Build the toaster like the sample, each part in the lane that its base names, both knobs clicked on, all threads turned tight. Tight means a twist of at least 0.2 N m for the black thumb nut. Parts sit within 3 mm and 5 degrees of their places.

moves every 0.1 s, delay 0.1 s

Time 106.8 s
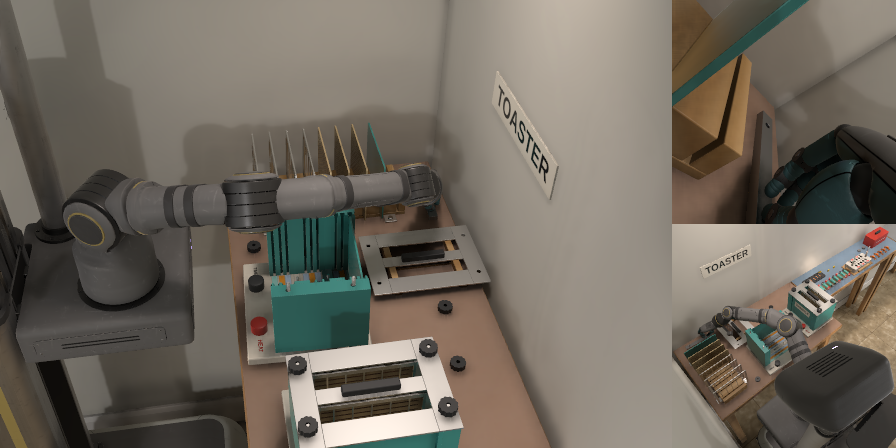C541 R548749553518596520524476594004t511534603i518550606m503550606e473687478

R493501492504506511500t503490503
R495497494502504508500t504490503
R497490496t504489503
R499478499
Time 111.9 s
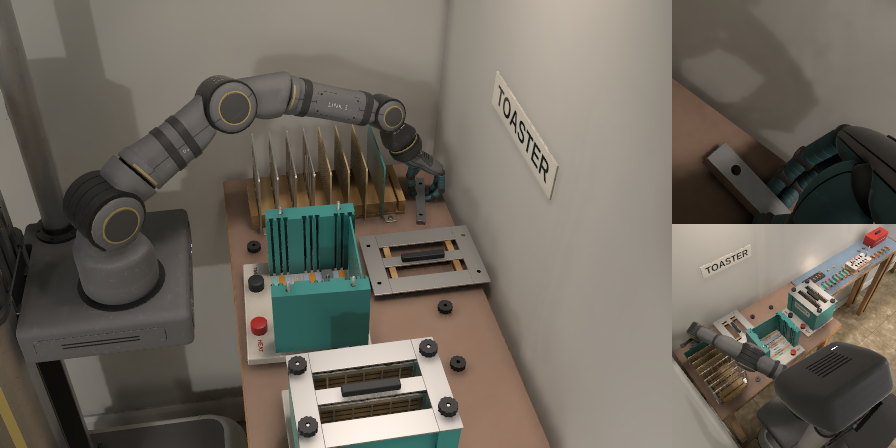C541 R545750565489599500599511499014t513525604i518551605m504552605e456678530

R500495499i499490497m500495498
R500483498t501516495
R499468496
R495450488500499500500
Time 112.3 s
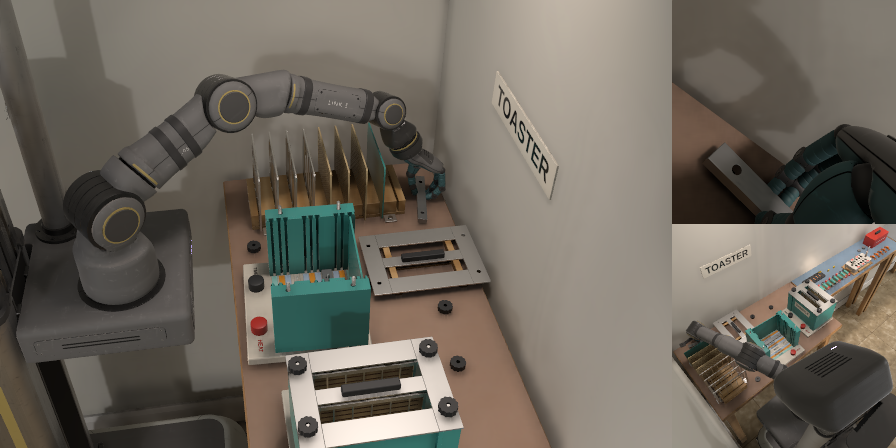C541 R545746565489599500599511499013t513526604i517552606m503552605e456676529

R490439477500498500500
R483439462500497500500
R477445450500496500500
R473455440500495500500
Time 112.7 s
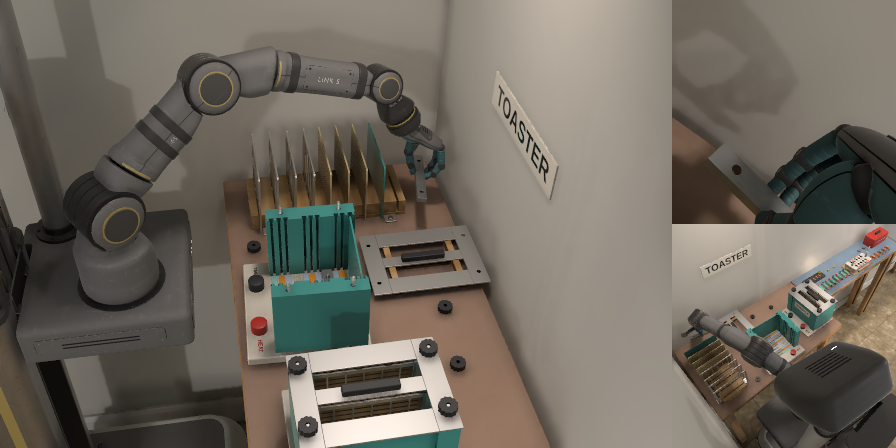C541 R541727554490599500599510502013t513526604i517552606m503552605e449660522

R470461435499494500500
R469465432499494500500
R469467432499494501500
R470468432500494501500
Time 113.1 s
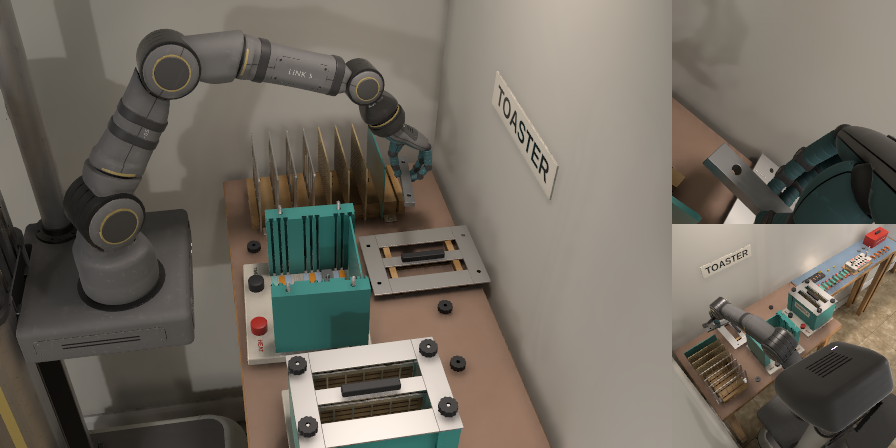C541 R532714532490600499599510508013t513526604i517552606m503552605e437646507

R471469435500495501500
R476474446500496501500
R482480460500497501500
R490489477
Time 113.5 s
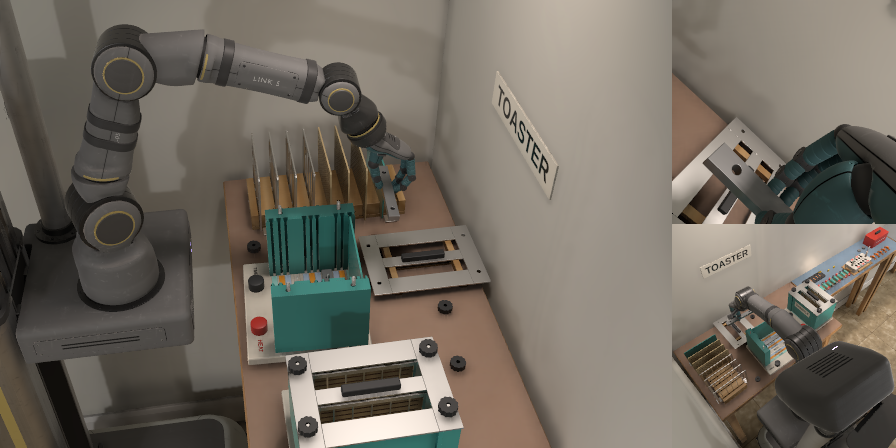C541 R524705513490599499599510514013t513526604i517552606m503552605e427641497

hold
R499498496
hold
Rt502515496i500488496
hold
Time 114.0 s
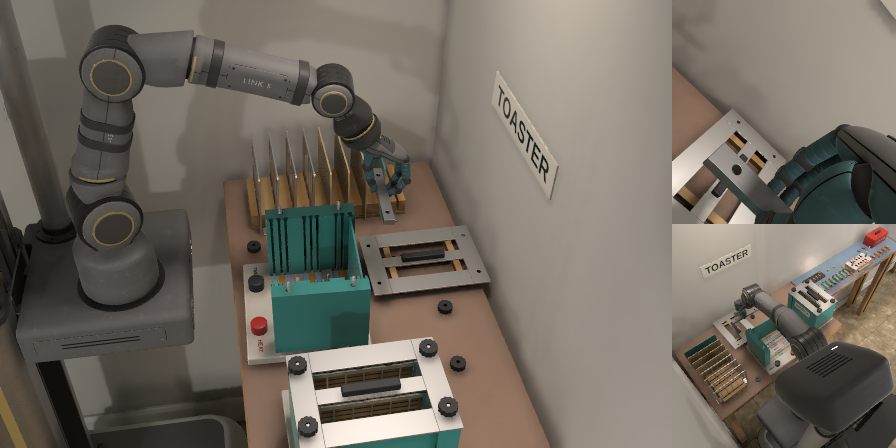C541 R522704510489599499598511514013t513526604i517552606m503552605e426640495

B496500500
B484500501
B467500502
B454500502
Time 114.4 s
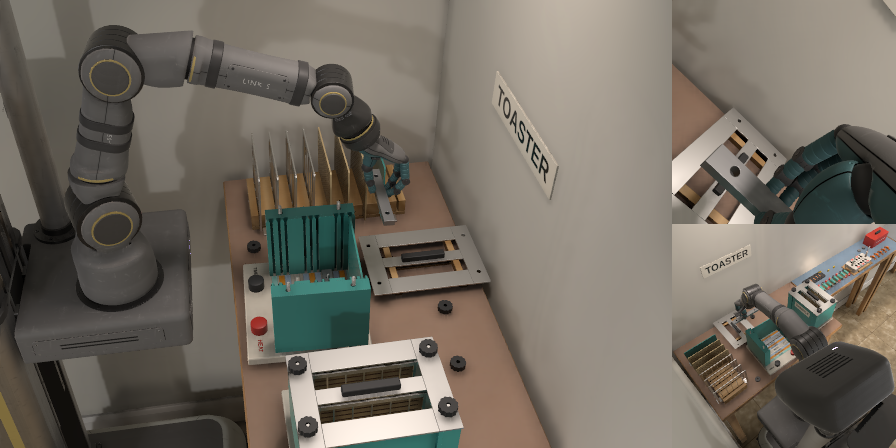C541 R520704510489599499598511514013t513526605i518551606m503552605e420640494

B448499502
B452499502
B462500502
Rt503516495i499489496 B479500501
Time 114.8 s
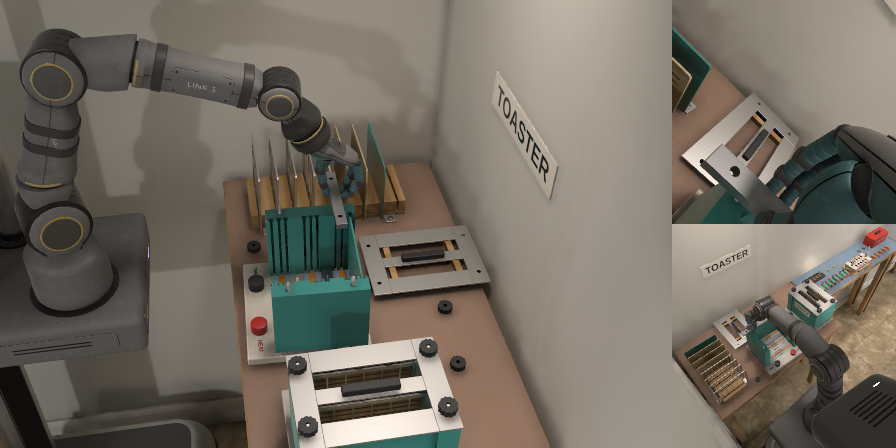C541 R498703506489599499598511515013t513526605i518551606m503552605e401640490

hold
hold
hold
hold
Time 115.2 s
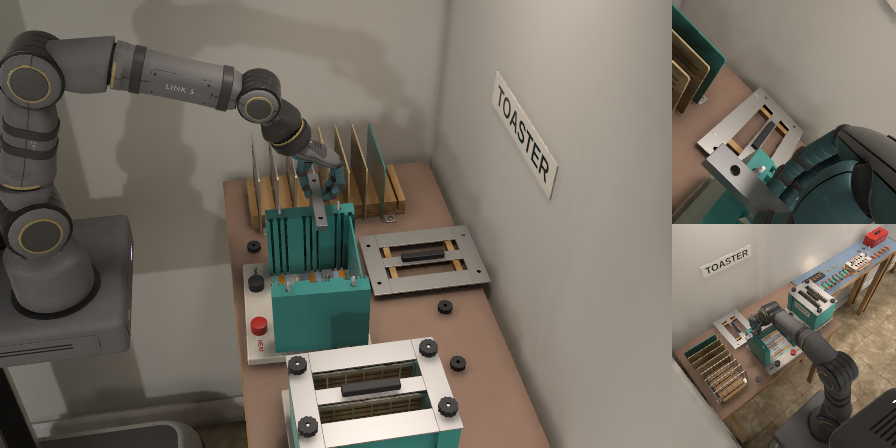C541 R496704506489599499598511515013t513526605i518551606m504552605e399640490

hold
hold
R500500497
R495501487
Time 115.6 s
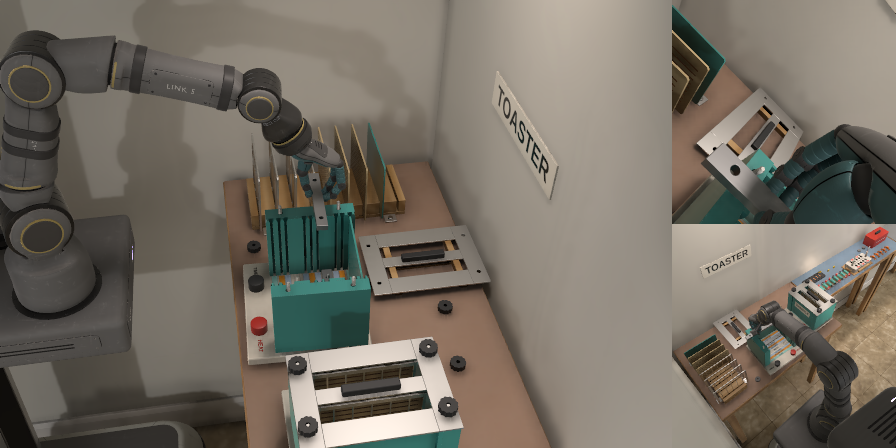C541 R496704505489599499598511515013t513526605i518551606m504552605e399640490

R489502474501500499500
R483503461
R480504455501500498500
R483510461
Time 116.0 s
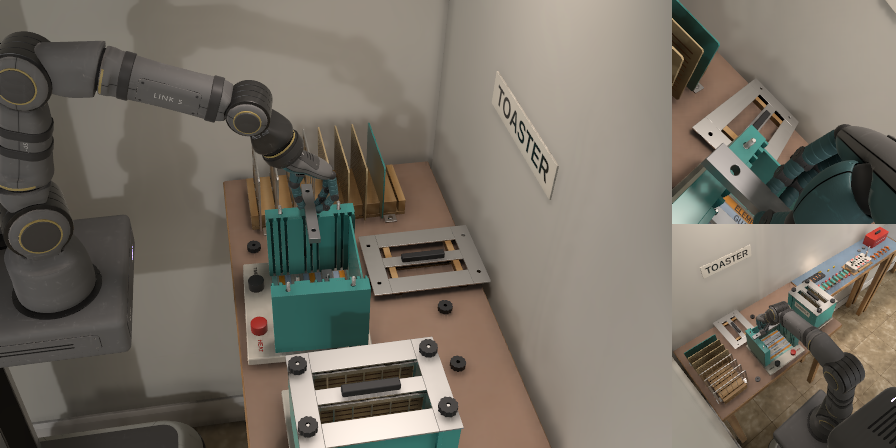C541 R491705495490600500598510515013t513526605i518551606m504552605e394639486

R488517472501501499500
R494524486
R498529494
R500537498
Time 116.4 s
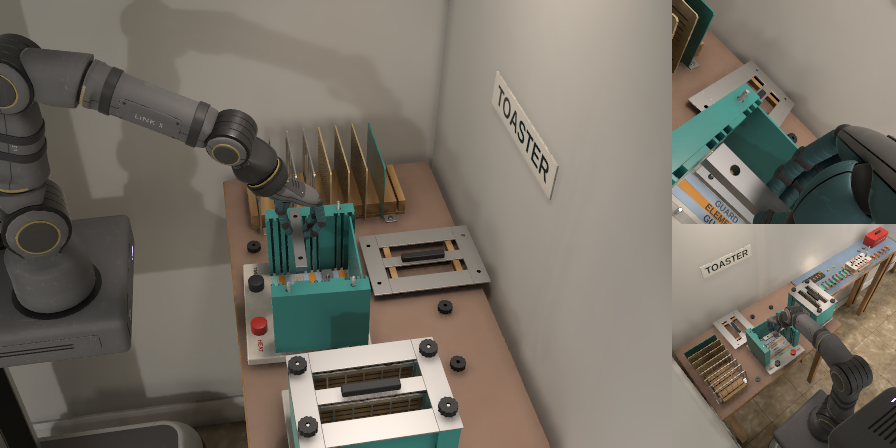C541 R488712487491600501599508515013t513526605i518551606m504552605e393639485

R501545500
R501554500
R500557500
R500552499
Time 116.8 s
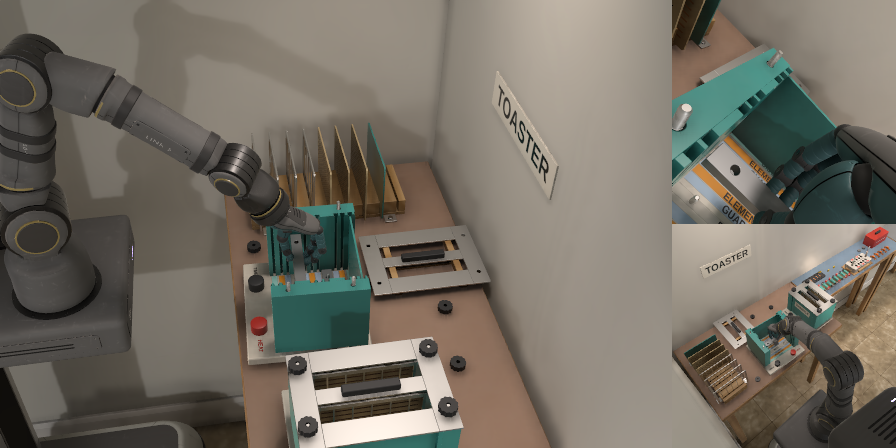C541 R489728488491600501599509515013t513526605i518551606m504552605e400640488

R500542499
R500526499
hold
hold
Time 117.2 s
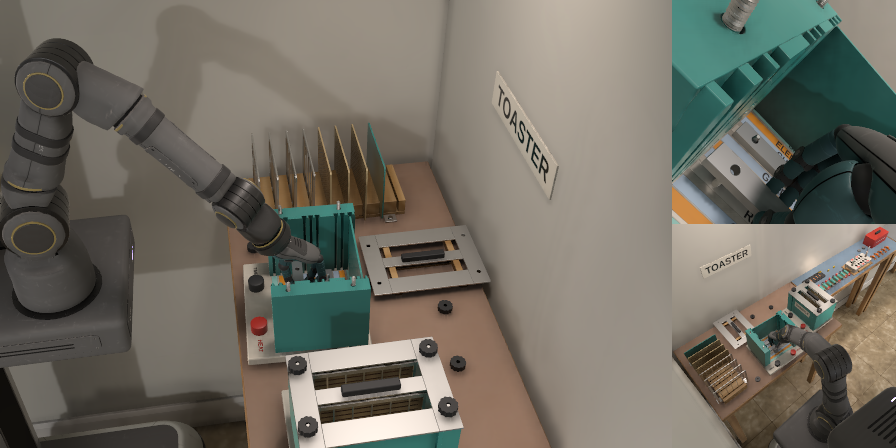C541 R489740487491600501599509514013t513526605i518551606m504552605e406642488

hold
hold
R500501500500499499500
R500503500499499498500
R500504500
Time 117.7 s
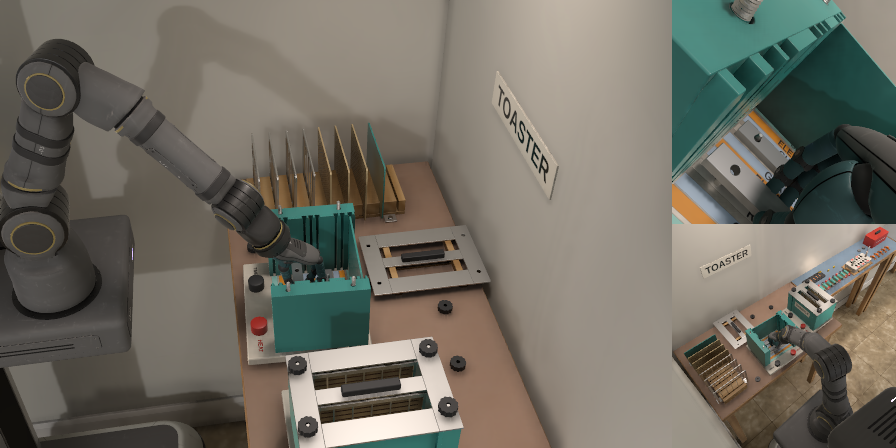C541 R488740487492600500599508515013t513526605i518551606m504552605e406642488

R501504500
R501504500
R501505500
R500506500
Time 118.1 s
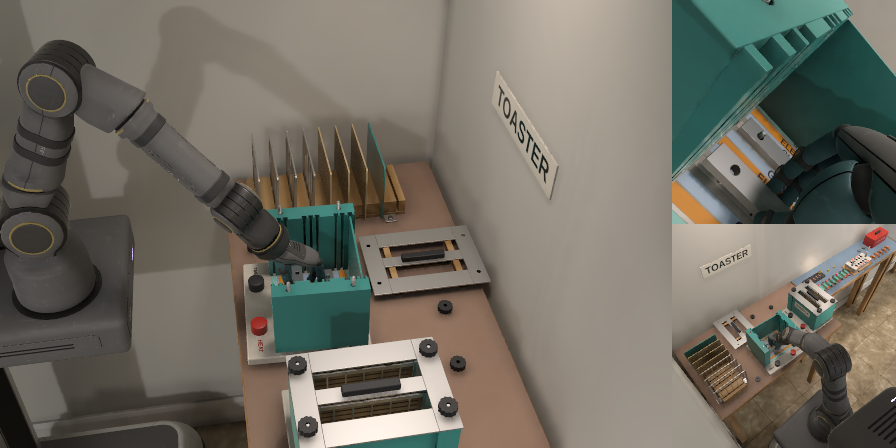C541 R489742488493600500599507515013t513526605i518551606m504552605e407642488

R500507500
R500508499
R500507500
R500506500
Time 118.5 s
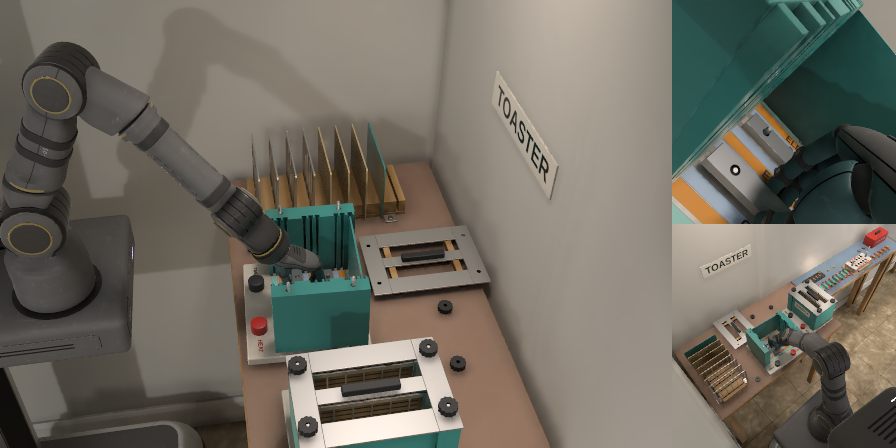C541 R489744488493600500599507515013t513526605i518551606m504552605e409643487

R500504499
hold
hold
R501500500
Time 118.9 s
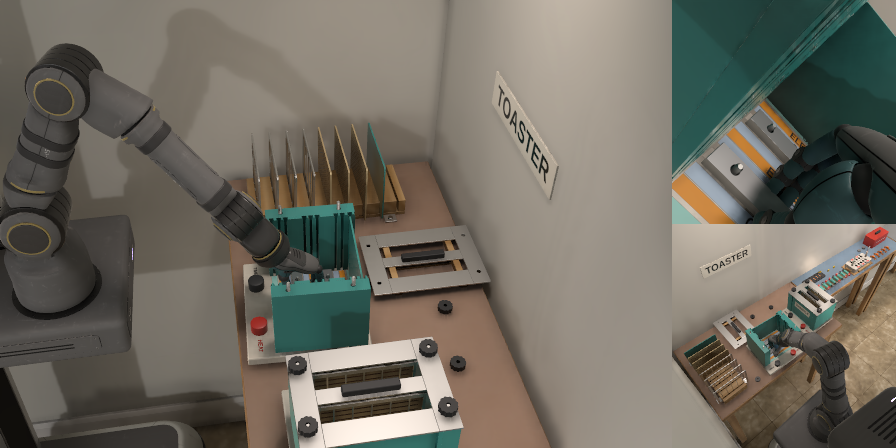C541 R489745488493600500599507515013t513526605i518551605m504552605e410643487

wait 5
R500501500
hold
hold
hold
R500500500t501508497i499494498m500498499
Rt500501500i500499500m500499500
R501499500t500499500i500501500m500501500
R501496500t500499500i500502500m500502500
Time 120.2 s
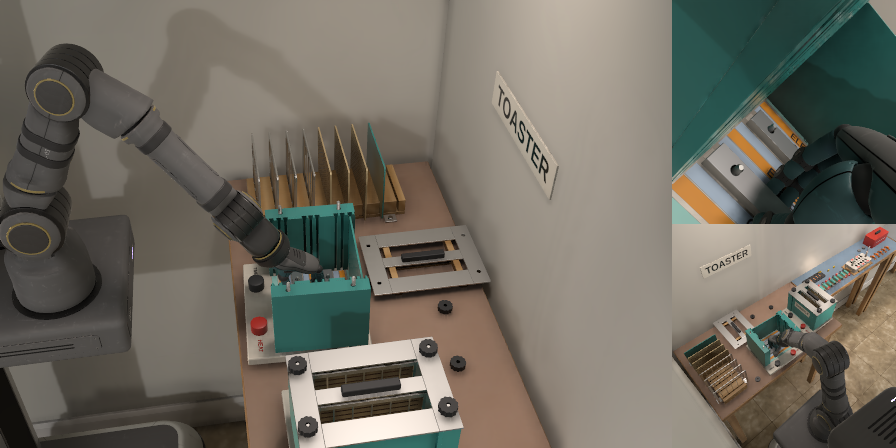C541 R489745488493600500599507515016t513524605i518552606m503552605e410643487

R500485500t500498500i500502500m500503500
R500470500t500498500i500503500m500503500
R500450500t500497500i500505500m500504500
R501435500501500500500
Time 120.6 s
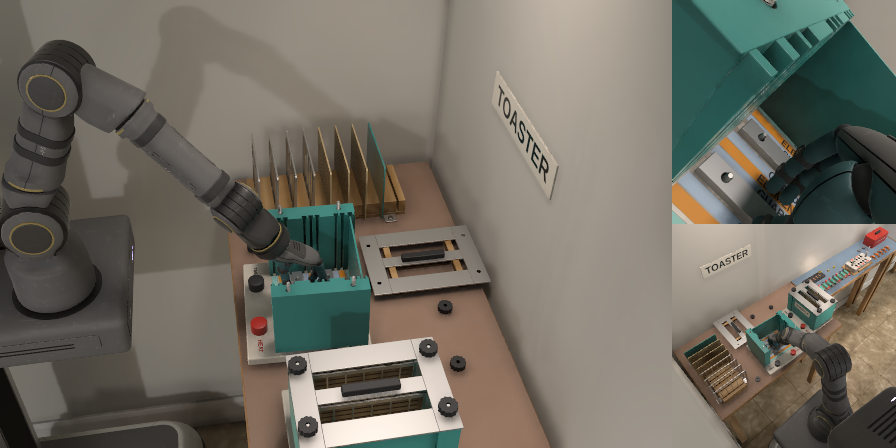C541 R489737488493600500599507516021t513522605i518555606m503556605e404641488

R503426504
R505426511500500499500m500501500
R512437527500500497500
R520451544500499495500
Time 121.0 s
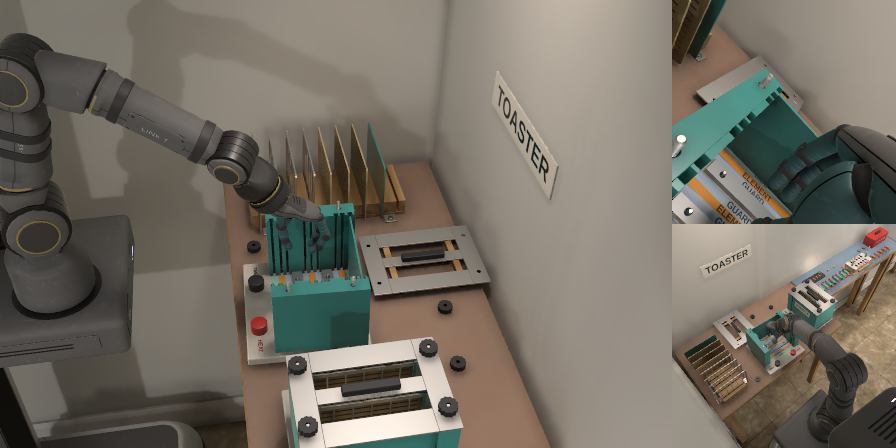C541 R490713492495600500599505516025t513520605i518558606m503558605e393639485

R527471559500499494500
R531486568500498493500
R532496572501498493500
R532499573501498492500
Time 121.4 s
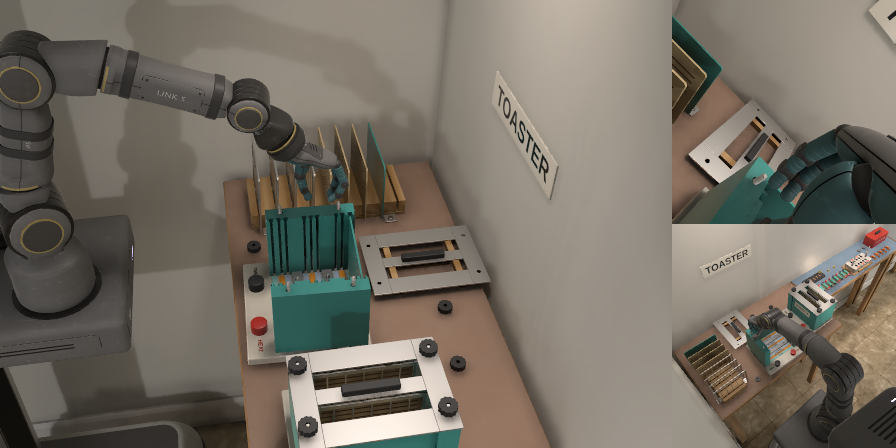C541 R499705513502600500598498517025t513520605i518558606m503558605e398640491

R532500573502499492500
R532500573502499492500
R533500572502499492500
R533500572501498492500
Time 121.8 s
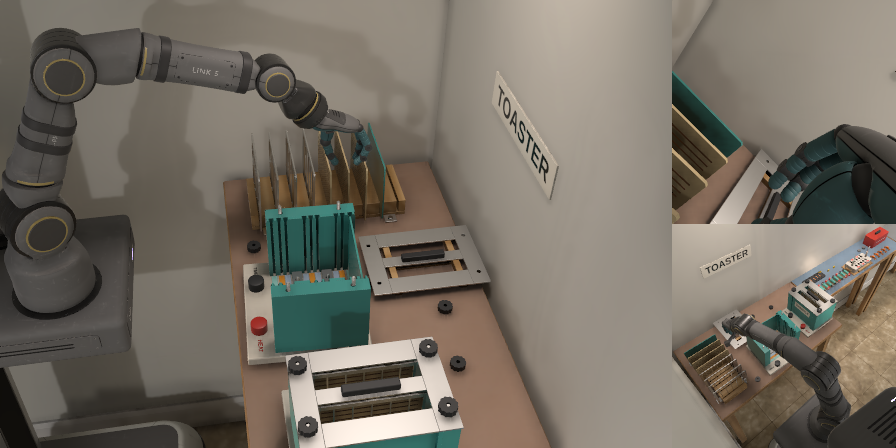C541 R509705538510599502598489519025t513520605i518558606m503558605e408645502

R532501570501498492500
R529502566501498492500
R522509550501499494500
R515515532501499496500
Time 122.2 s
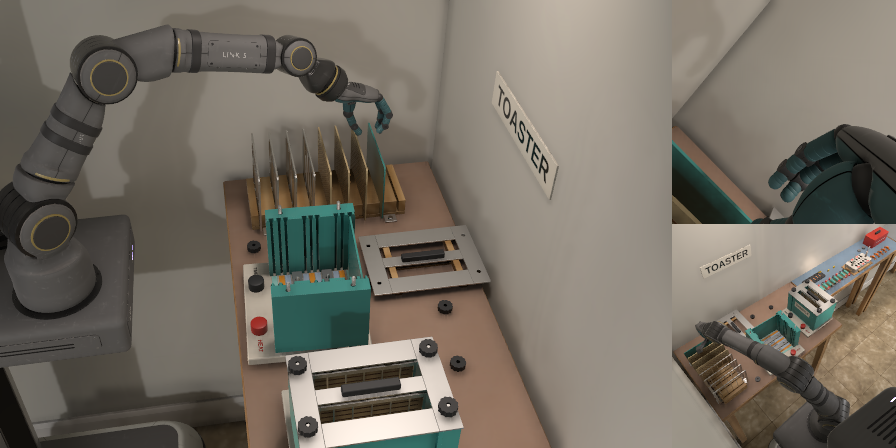C541 R518706561518598504596481520025t513520605i518558606m503558605e416655515

R508514514
hold
hold
R500500499500500499500
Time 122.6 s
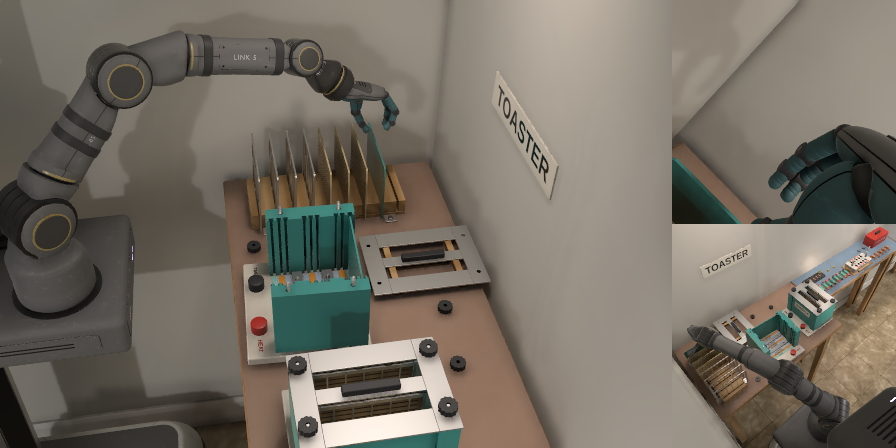C541 R520710565520598504596480521025t513520605i518558606m503558605e418658518

hold
hold
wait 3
R501499497
hold
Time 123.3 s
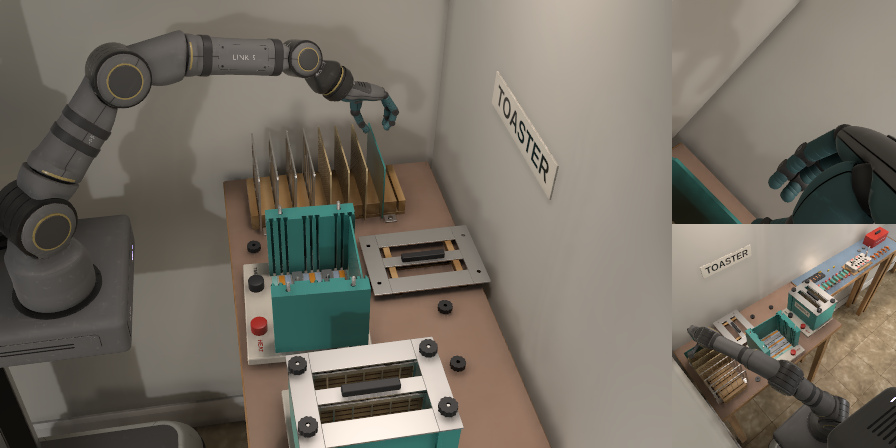C541 R520710565521598504596479521025t513520605i518558606m503558605e418658518

hold
R500499499
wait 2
R500506499t500503500i499497500m500498500
R500513499501501501500t500506499i499495499
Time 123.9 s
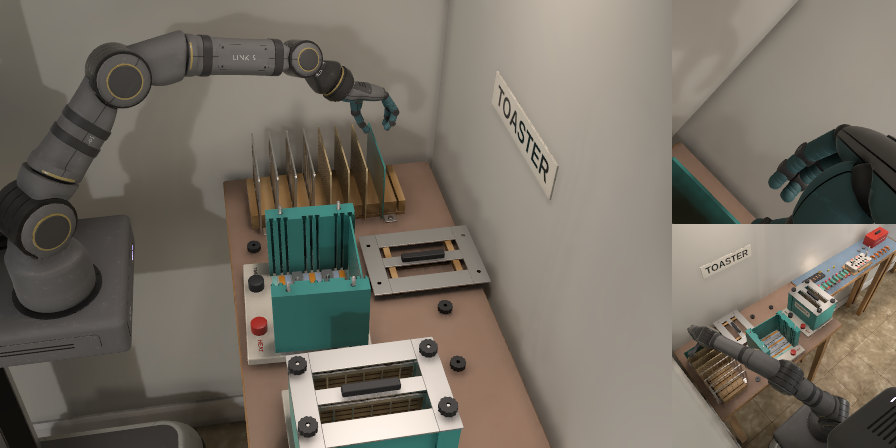C541 R520710565521598504596479521025t513520605i518558606m503558605e418658518

R500519499t500503500i500497500m500498500
R501521499t500503499i500497499
R501521499t500508498i500494499m500497499
R500520498t500501500i500499500m500499500
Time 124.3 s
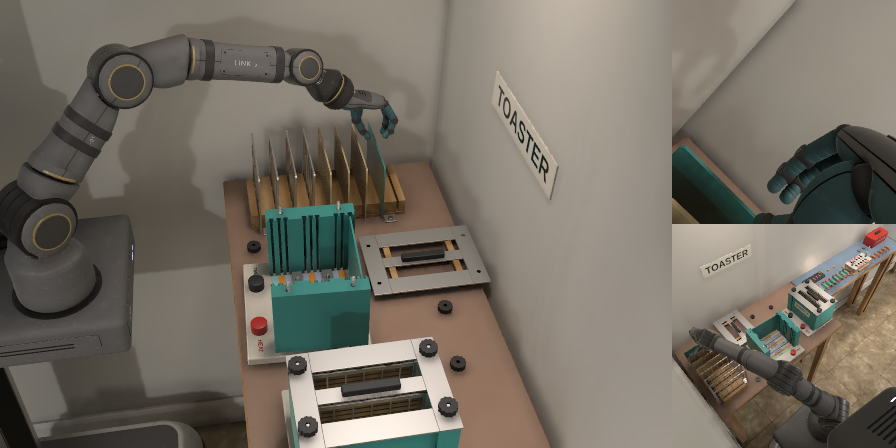C541 R520716565520598505596480520017t513525604i518554605m503556605e419659519

R500514499t500505499i500496499m500498499
Rt500497501i500502500m500499500
hold
Ri500503501
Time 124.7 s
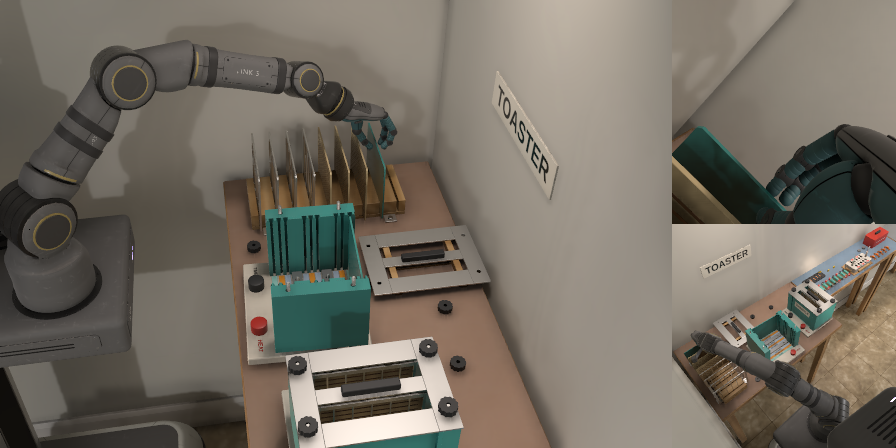C541 R520720565520598505596480520012t513528604i518551604m503554605e419660520

hold
hold
R500500499t500504500i500495500m500496500
R500501499
Rt500504500i500495500m500496500
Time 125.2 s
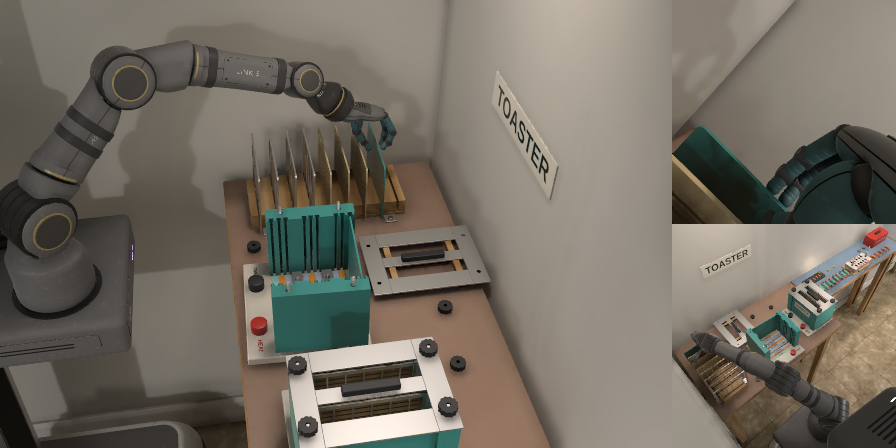C541 R520720565520598505596480520010t513528604i518550605m503551605e419660520

Rt500504500i500495500m500496500
Rt500504500i500495500m500496500
Ri500494500m500496500
Rt500504500m500495500
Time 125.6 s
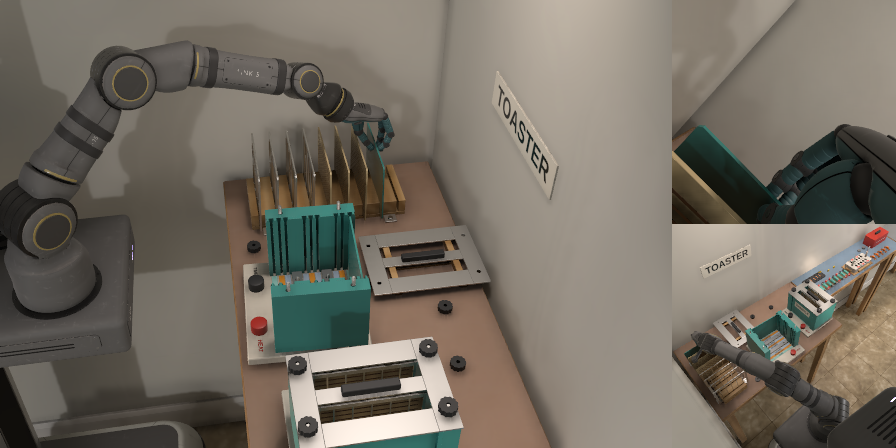C541 R520721565520598505596480520002t513532604i518546606m503546605e419660520

Rt500499500i500499499m500495500
Rt502517493i499487494m500496497
Rt504533481i498477487m501491494
R501498499t508544467i497471479m501487491
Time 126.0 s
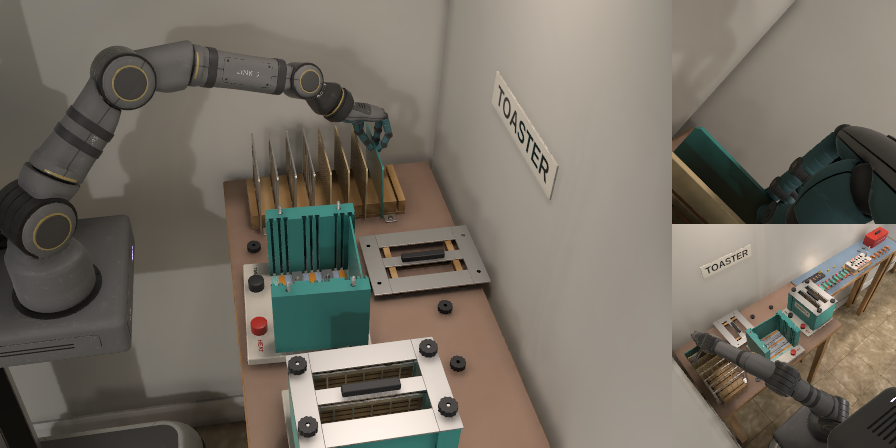C541 R520721565520598505596480520000t513532604i518542605m504543604e419660520

R500496499i496472480
R500493499i496470479
R500489499t507541469
R500479499i496469479m501486491
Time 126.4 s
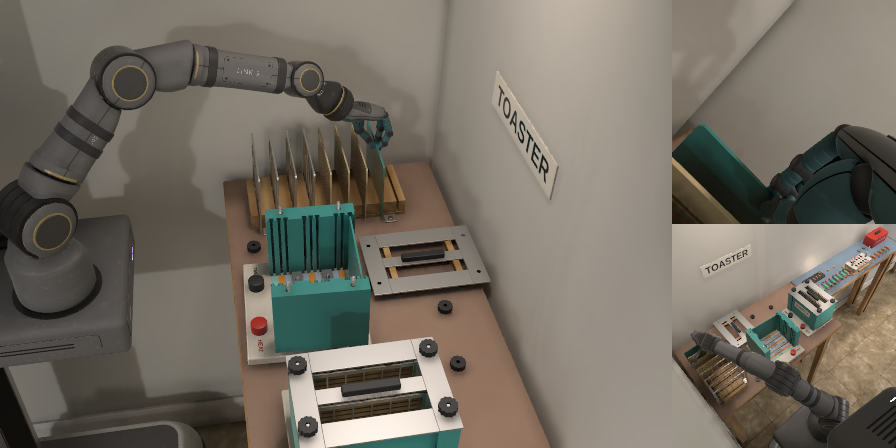C541 R520719565520598505596480520000t513535603i518543605m504544604e419660519

R500467499
R500449498
R500435497
R498426493
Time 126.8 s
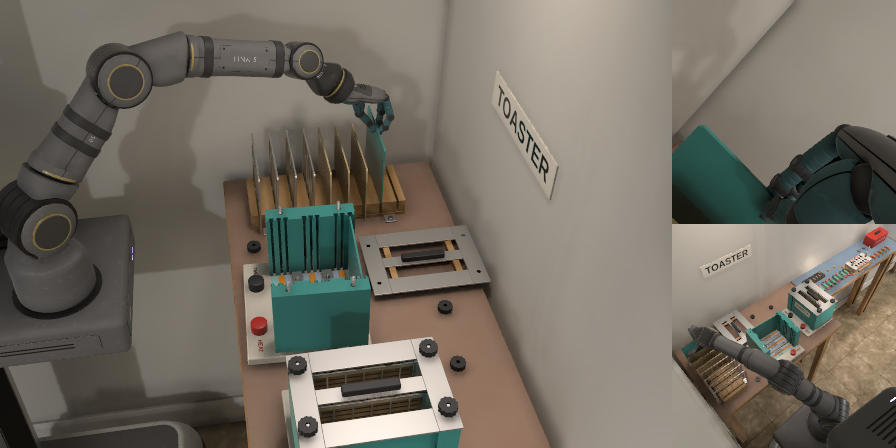C541 R520705565520598505596480520000t513535603i518543606m503544604e418657517

R493426486
R484436471500501500500
R476449456
R468466442
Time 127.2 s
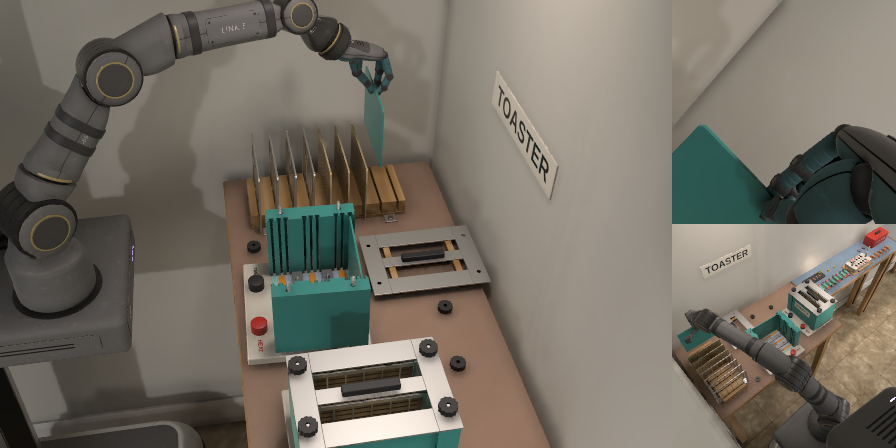C541 R517683557520598505596479519000t513535603i518543606m503544604e414651510

R464480435500501500500
R462489431
R461493431499502501500
R461494431
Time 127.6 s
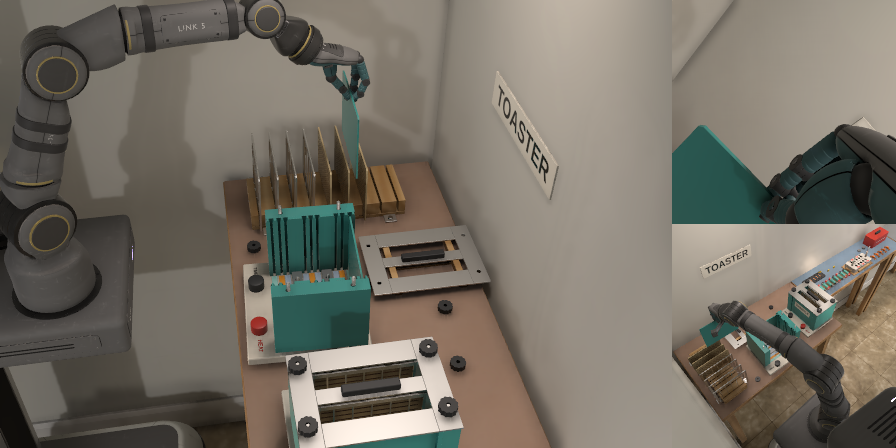C541 R505677534521598505596479518000t513535603i518543606m503544604e398640494

R462494431
R462494430500501501500e455497456
R462494430
R462494431500502501500
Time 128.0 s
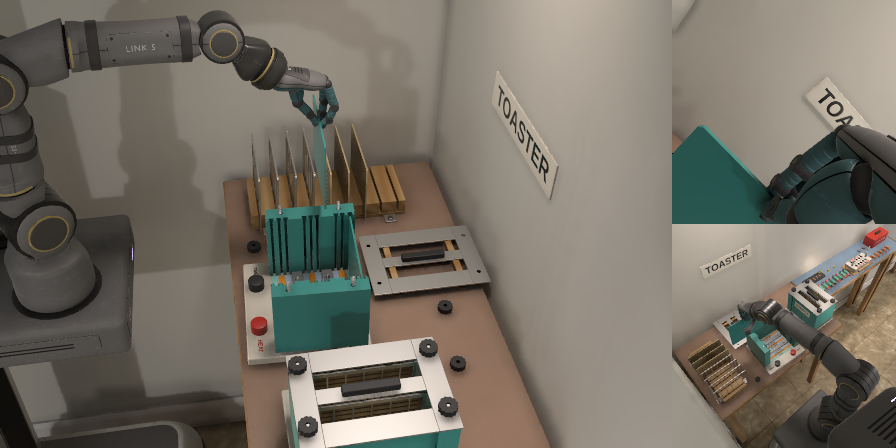C541 R493675511520598504596479517000t513535603i518543606m503544604e383639479

R463496432
R465504436
R469514443
R478523460
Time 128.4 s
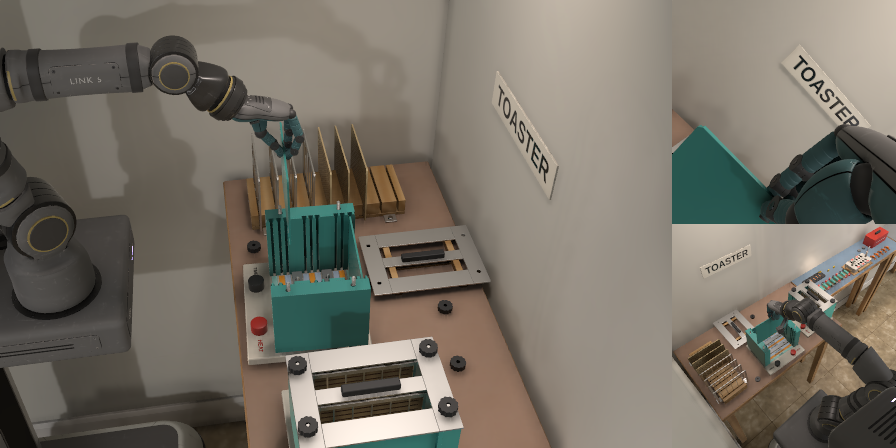C541 R481676488520598504597479515000t513535603i518543606m503544604e370642467

R488526478
R496520492
R500511498500501500500
hold
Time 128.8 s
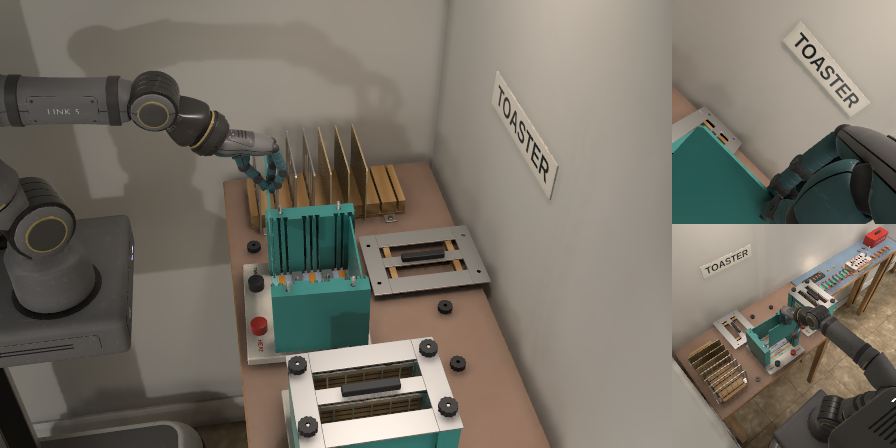C541 R478683483520598504597480515000t513535603i518543606m503544604e366644465

hold
hold
hold
hold
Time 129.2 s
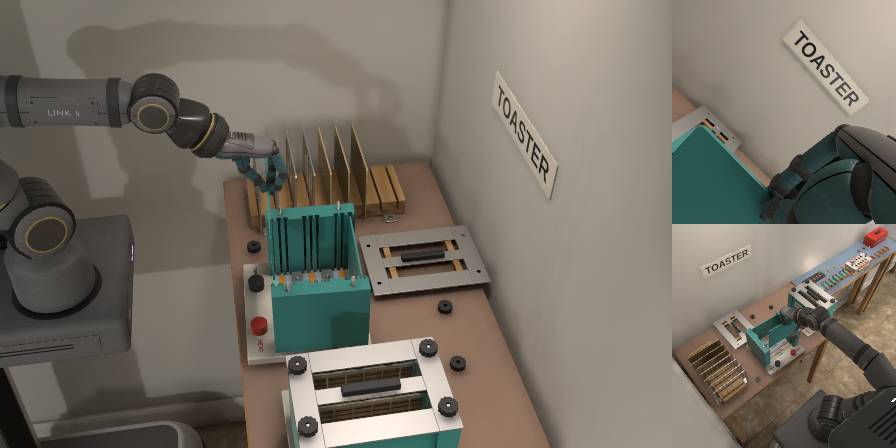C541 R478683483520598504597479515000t513535603i518543606m503544604e366644465

hold
R502500501
hold
hold
Rt508540470i496468478
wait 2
R501500502497499500500
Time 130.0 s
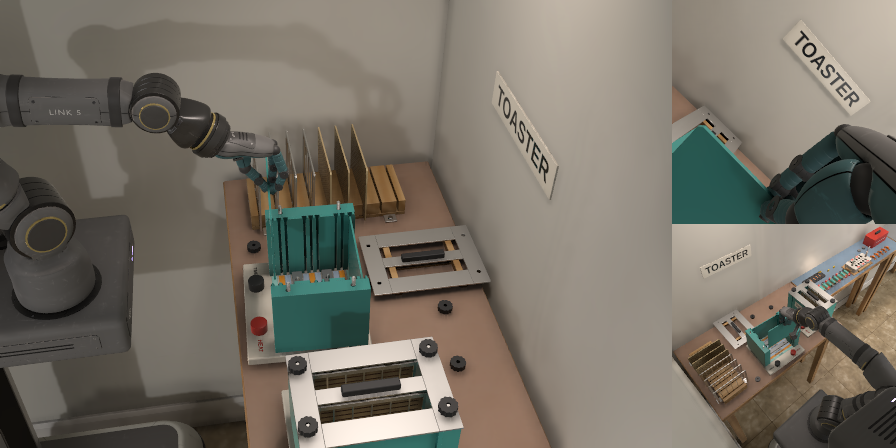C541 R479683483520598504597479515000t513534603i518543606m503544604e366644465

R501500504495499500500
R501501504
R501503502
R501505500
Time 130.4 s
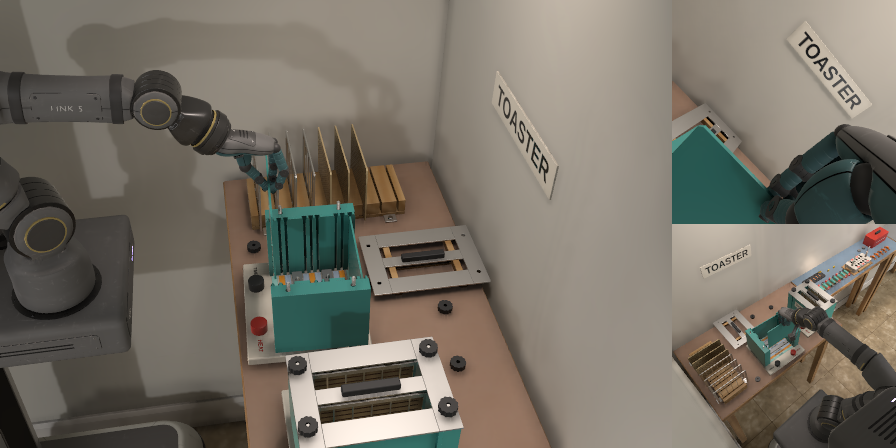C541 R479683484521598500597480516000t513534603i518543606m503544604e367644466

R500507500
R500506502
R500504503
R501503501501500500500
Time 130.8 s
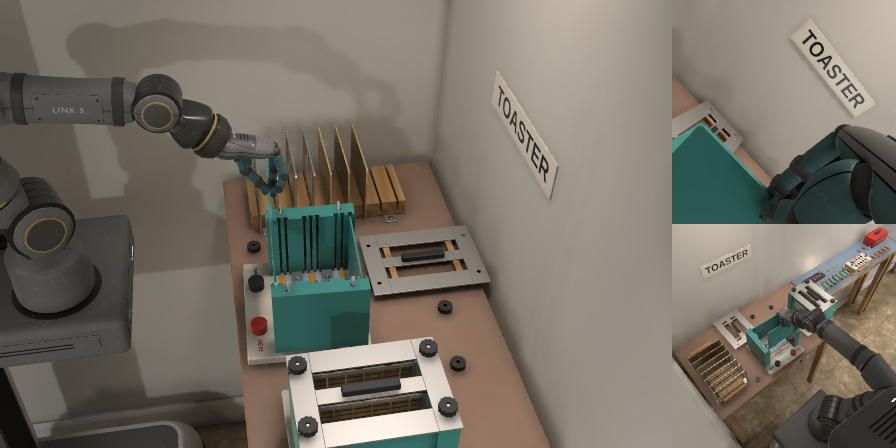C541 R478686484521598500597480516000t513534603i518543606m503544604e367644466

R501504498502500500500
R501505495504500500500
R501505494504500500500
hold
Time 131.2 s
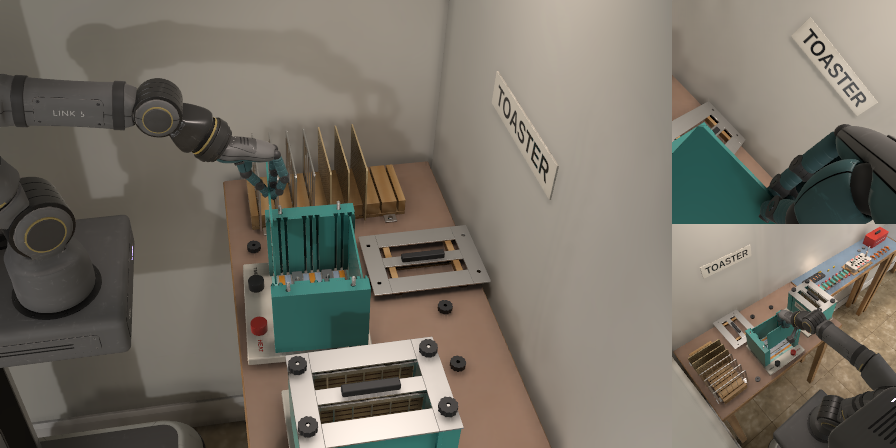C541 R478687484520598502597479516000t513534603i518543606m503544604e367644465

hold
hold
R501509499
R501520499
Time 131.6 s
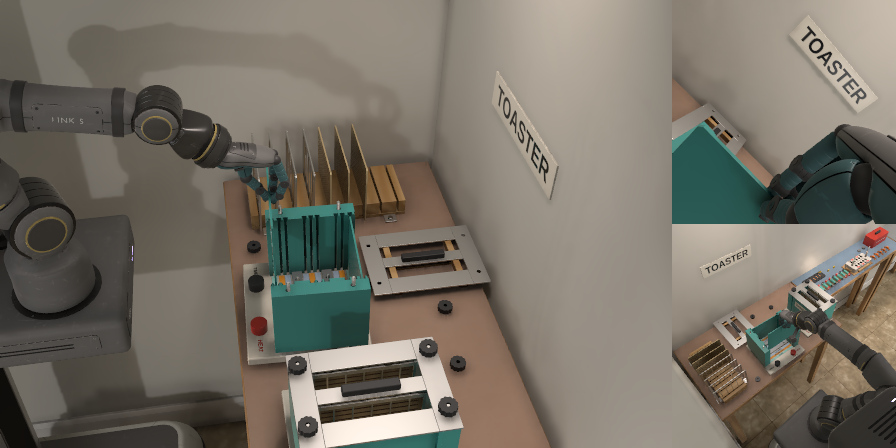C541 R479688483521598504597479516000t513534603i518543606m503544604e367644465

R501532499
R501539499
R500545500
R500548500
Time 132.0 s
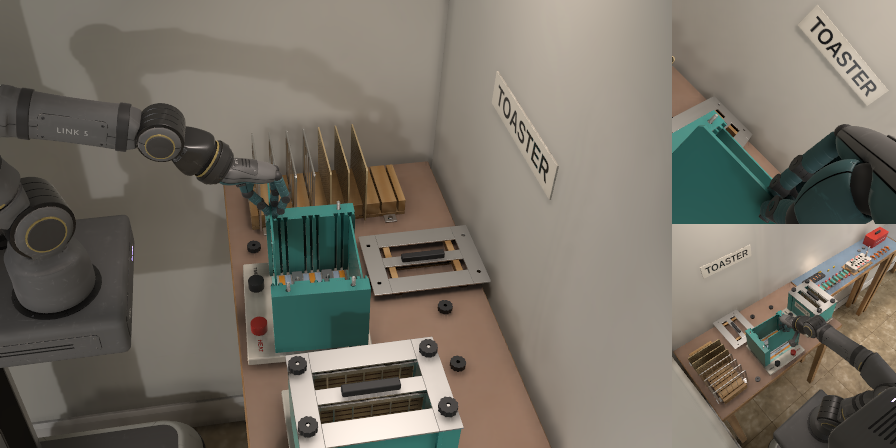C541 R479698483520598504597479516000t513534603i518543606m503544604e368643466

R500546500
R500540499
R500530499
R500522499
